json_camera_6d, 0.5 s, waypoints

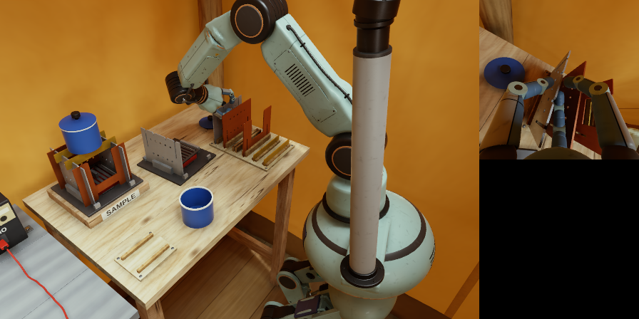R -43 -191 1252, 52 7 85, 79 34 -51, 20, tips 0 -18 146, 15 9 146, -15 9 147. Base. Camera 730, 0 -80 -60
{"arm": {"position": [-0.043, -0.191, 1.252], "rotation": [0.330, -0.936, -0.120, 0.789, 0.343, -0.509], "gripper": 0.020, "thumb": [0.000, -0.018, 0.146], "index": [0.015, 0.009, 0.146], "middle": [-0.015, 0.009, 0.147]}, "base": [0.000, 0.000, 0.000]}

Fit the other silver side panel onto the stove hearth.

{"arm": {"position": [-0.043, -0.186, 1.256], "rotation": [0.326, -0.938, -0.116, 0.795, 0.338, -0.503], "gripper": 0.011, "thumb": [0.000, -0.013, 0.146], "index": [0.012, 0.007, 0.146], "middle": [-0.011, 0.006, 0.147]}, "base": [0.000, 0.001, 0.000]}
